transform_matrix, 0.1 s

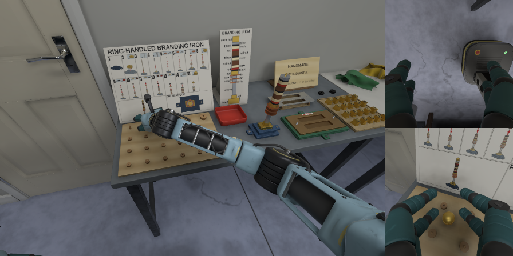R 663 48 849, 79 30 -53, 35 -94 0, 34, tips 19 -25 131, 19 25 131, -19 25 131, -19 -25 131. L 251 370 788, 0 0 -100, 0 -100 0, 112, tips 19 66 131, 19 -66 131, -19 -66 131, -19 66 131. Base. Head -12 45. Camera 132 -15 1302, 69 -15 -71, -21 -98 0
right matrix: 0.495 0.351 0.795 0.663 0.189 -0.936 0.296 0.048 0.848 0.003 -0.530 0.849; gripper: 0.034; thumb: 0.019 -0.025 0.131; index: 0.019 0.025 0.131; middle: -0.019 0.025 0.131; ring: -0.019 -0.025 0.131
left matrix: 1.000 0.000 -0.002 0.251 0.000 -1.000 -0.002 0.370 -0.002 0.002 -1.000 0.788; gripper: 0.112; thumb: 0.019 0.066 0.131; index: 0.019 -0.066 0.131; middle: -0.019 -0.066 0.131; ring: -0.019 0.066 0.131
base: 0.000 0.000 0.000
head: -0.208 0.784

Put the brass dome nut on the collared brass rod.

right matrix: 0.495 0.352 0.795 0.663 0.189 -0.936 0.296 0.048 0.848 0.004 -0.530 0.834
left matrix: 1.000 0.000 -0.001 0.251 0.000 -1.000 -0.001 0.370 -0.001 0.001 -1.000 0.788
